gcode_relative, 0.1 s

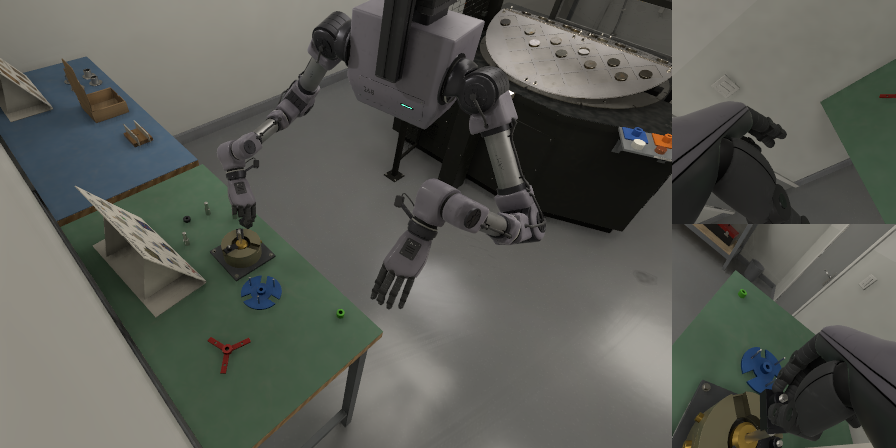R 369 -308 177, 16 3 -99, 41 91 10, 10, tips 15 35 124, 22 60 125, 5 59 125, -12 43 56, -28 39 52. L 440 269 409, 0 0 -100, -100 0 0, 96, tips 15 12 123, 26 -105 124, 5 -106 125, -16 -106 122, -40 -102 103. Base. Camera 997 478 1193, -57 -39 -72, -61 79 5

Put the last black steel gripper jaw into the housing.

T1 G91 G1 X2.6 Y5.5 Z-16.3 A0.4 B-0.2 C2.8 S0.0
